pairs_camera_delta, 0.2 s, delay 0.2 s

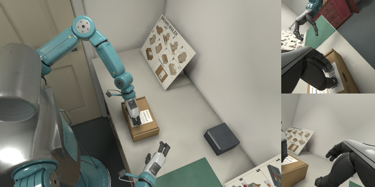R 65 246 809, 7 -16 98, 72 -67 -16, 62, tips 15 8 125, 22 85 126, 4 85 126. L -38 135 957, 1 59 81, -49 -70 52, 26, tips 15 -26 124, 21 -67 125, 4 -67 125. Base. Camera 1781, 2 -61 -79

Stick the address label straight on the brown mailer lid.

R: position x=+0 y=+0 z=+1 rotation rx=-0.1 ry=+0.0 rz=+0.0 grip=+1 thumb thumb_x=+0 thumb_y=+0 thumb_z=+0 index index_x=+0 index_y=+0 index_z=+0 middle middle_x=+0 middle_y=+0 middle_z=+0 | L: position x=-2 y=-58 z=-13 rotation rx=-3.4 ry=+0.0 rz=-1.4 grip=+1 thumb thumb_x=+0 thumb_y=-1 thumb_z=+1 index index_x=+0 index_y=+0 index_z=+0 middle middle_x=+0 middle_y=-1 middle_z=+1 | base forward=+0 left=+0 turn_left=+0.0
